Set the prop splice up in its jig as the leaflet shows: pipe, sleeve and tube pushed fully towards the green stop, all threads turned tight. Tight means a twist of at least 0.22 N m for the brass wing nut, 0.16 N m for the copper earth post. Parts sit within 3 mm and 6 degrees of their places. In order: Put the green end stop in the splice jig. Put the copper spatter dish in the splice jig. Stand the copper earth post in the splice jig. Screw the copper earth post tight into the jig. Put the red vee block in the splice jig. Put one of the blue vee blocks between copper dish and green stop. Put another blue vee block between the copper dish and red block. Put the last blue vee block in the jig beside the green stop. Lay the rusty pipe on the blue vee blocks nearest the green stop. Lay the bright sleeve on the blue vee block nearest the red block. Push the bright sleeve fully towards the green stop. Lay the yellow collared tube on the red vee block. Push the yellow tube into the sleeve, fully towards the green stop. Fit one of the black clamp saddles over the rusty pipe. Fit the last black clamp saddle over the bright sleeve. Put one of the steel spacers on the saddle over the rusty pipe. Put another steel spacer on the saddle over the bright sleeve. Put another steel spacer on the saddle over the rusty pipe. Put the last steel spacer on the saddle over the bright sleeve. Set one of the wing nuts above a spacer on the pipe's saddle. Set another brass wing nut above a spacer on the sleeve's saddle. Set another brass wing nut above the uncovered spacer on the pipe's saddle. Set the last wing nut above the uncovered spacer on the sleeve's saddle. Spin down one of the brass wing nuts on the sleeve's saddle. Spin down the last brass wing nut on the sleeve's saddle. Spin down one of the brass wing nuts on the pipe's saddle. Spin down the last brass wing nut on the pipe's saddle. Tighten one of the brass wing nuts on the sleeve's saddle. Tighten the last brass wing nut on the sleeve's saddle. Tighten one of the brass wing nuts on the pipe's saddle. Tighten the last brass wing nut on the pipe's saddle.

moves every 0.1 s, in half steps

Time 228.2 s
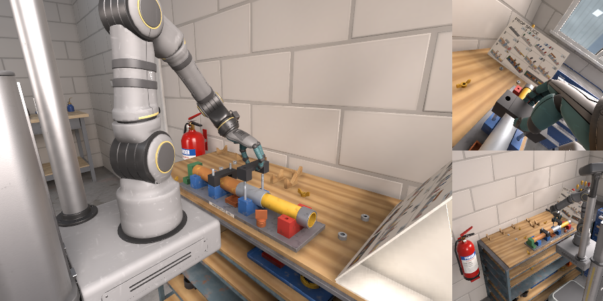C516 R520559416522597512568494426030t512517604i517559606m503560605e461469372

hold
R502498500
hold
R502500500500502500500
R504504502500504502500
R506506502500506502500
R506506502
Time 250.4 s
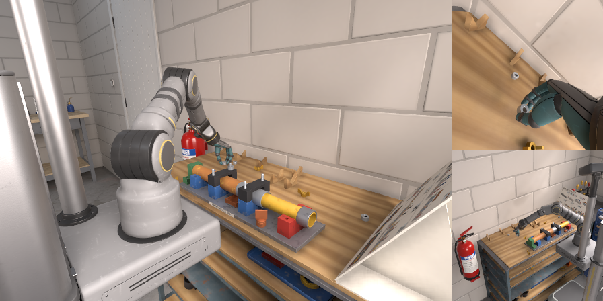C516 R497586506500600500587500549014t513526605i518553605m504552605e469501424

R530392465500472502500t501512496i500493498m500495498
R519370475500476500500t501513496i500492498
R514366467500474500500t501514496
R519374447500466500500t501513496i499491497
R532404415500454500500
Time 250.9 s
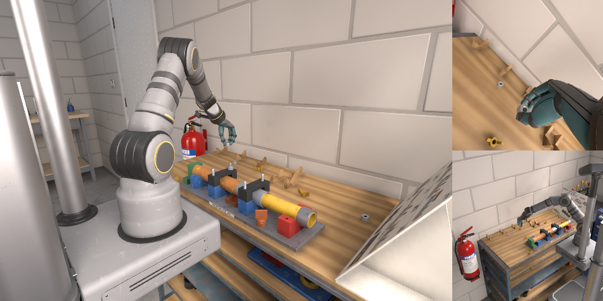C516 R501561498500600501575500566013t513527604i518553605m504552605e473484409

R541436390500446502500
R546468374500442502500
R546486370500442502500
R546496376500444500500
R546500382500446500500
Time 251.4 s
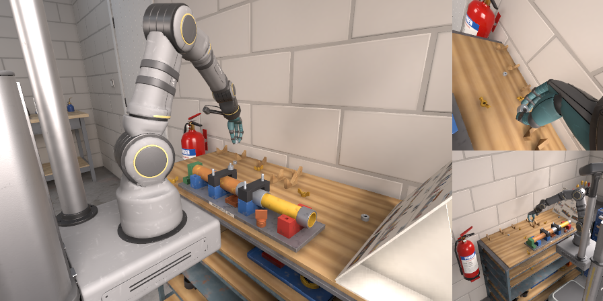C516 R509555473499600501543500590013t513527604i518553605m504552605e475473385

R545502386500448500500e502488426
R544502384500448500500
R544500382500446502500
R546498376502442502500
R548496370502438502500
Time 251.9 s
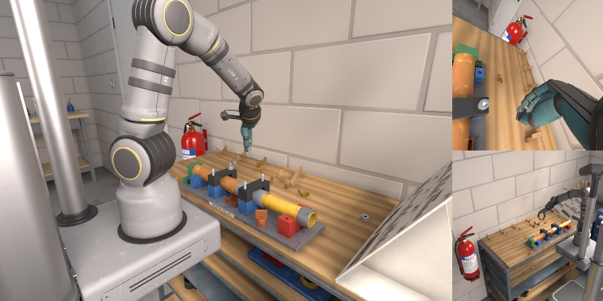C516 R518555451500600500511500599013t513527604i518553605m504552605e475471372

R549498364502436502500
R547500364502438502500
R542518380502444502500
R535538404500454502500
R523552441500470502500
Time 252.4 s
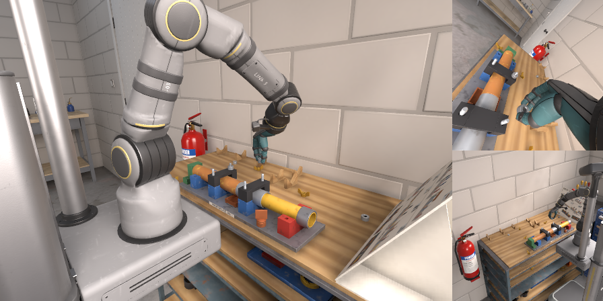C516 R527559424499600501467499594013t513527604i518553605m504552605e482474361

R511552471498484502500
R502536490
R500518498t501511496i500492497
Rt501509497i500494498m500496498
hold
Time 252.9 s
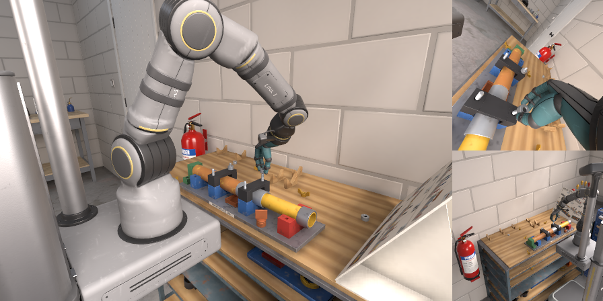C516 R528565422499600500463499593013t513526604i518553605m503552605e488477358

Rm500497499
hold
R500500502
R498500504502500498500
R496502506
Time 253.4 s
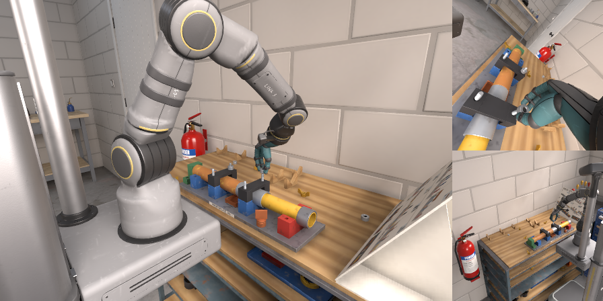C516 R528565422499600501463499593013t513526604i518553605m503552605e488477358

R498504504
R498506502
R500510500
R500510500
R502512502
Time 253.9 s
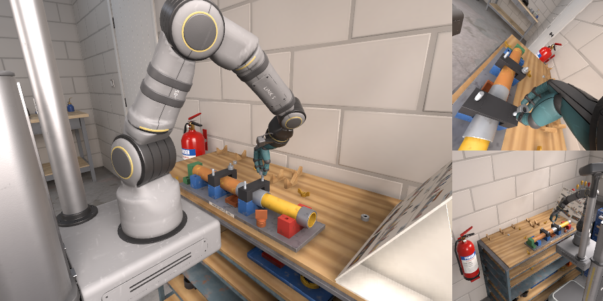C516 R527567423500600501463499593013t513526604i518553605m503552605e489478358

R502512502
R500514500
R500516500
R500518500
R502520500
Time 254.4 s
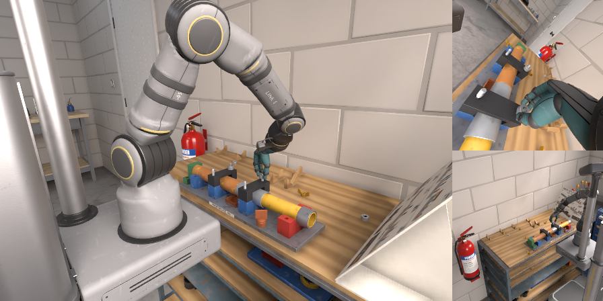C516 R527570423500600501463499593013t513526604i518553605m503552605e491479357

R502518500
R500514500
R500508500
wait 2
Rt501508498
Rt500503500i500498500m500499500
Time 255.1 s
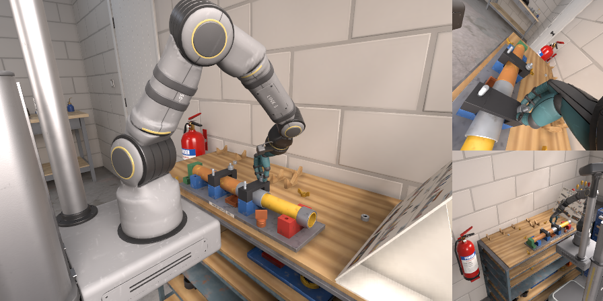C516 R527572423500600501463499593013t513527604i518553605m503552605e492480357

Rt500499500i500501500m500501500
Rt500499500i500501500m500502500
Rt500498500i500502500m500502500
Rt500497500i500502500m500503500
Rt500495500i500503500m500503500
Rt500495500i500502500m500503500
Rt500495500i500500499m500503500
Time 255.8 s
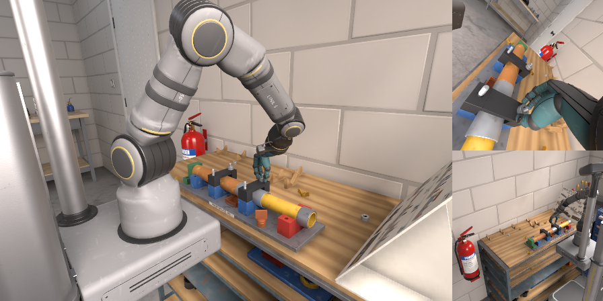C516 R527572423500600501463499593021t513523604i518558605m503556605e492480357

Rt500495501i500499500
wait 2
Rm500499500
hold
R504498498t500493500i500503500m500503500
R508484498500502500500t500489500i500506500m500506500
R518470499500508500500t500488500
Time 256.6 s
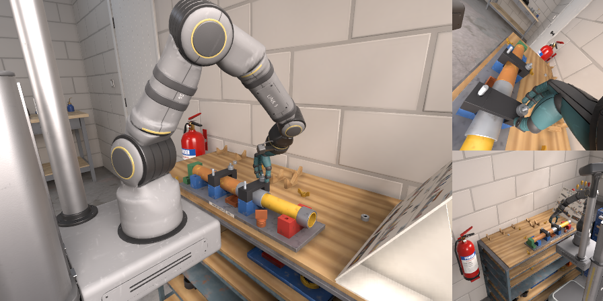C516 R528571423500600501463499593033t513515604i518560605m503561605e492480357

R552466498500522500500t500497500
R588476498500538502500t500502500
R620488498500550502500i499501500
R636496496500558500500
R642498497500562500500
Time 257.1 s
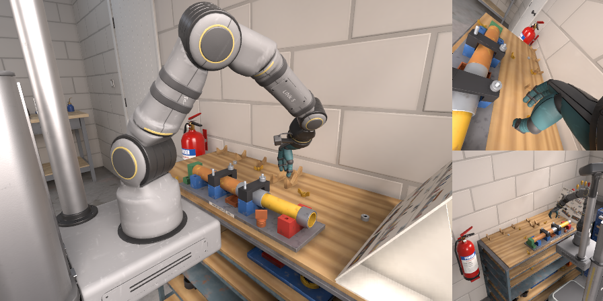C516 R548567422499600501492499600035t513515604i518563605m503563605e495482358

R646500495498564498500
R645504493498564498500
R643508487498564498500
R637522473500564498500
R628538458500564498500
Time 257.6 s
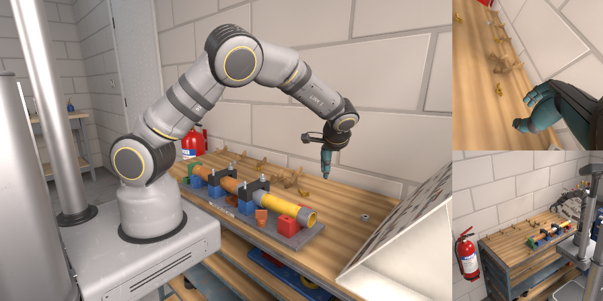C516 R577569419499600501537500593035t513515604i517563605m503563605e505489363

R613556441500562498500
R600570429498558498500
R584578424498552498500
R569580429498546498500
R549574448500532498500
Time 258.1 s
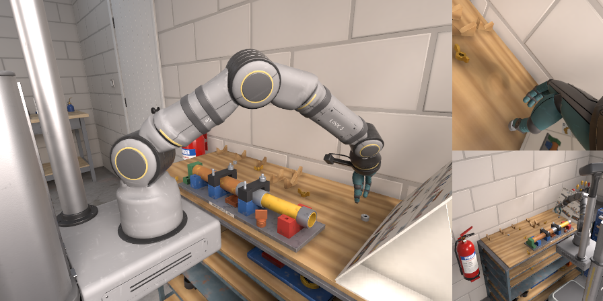C516 R595583405499600500569500573035t513515604i517563605m503563605e513499364

R527560469500520498500
R511540486
hold
hold
hold
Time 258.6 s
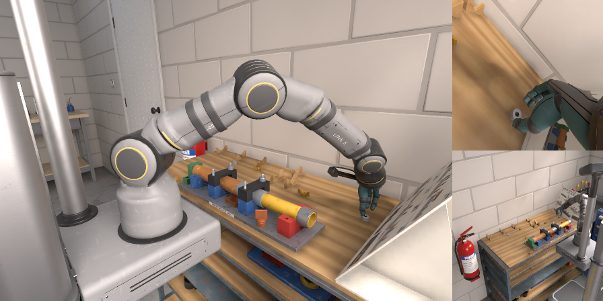C516 R597590402500600501573500569035t513515604i517563605m503563605e516503363

hold
R500512500498500500500
R500522500
R500530500
R500528500
R500518500
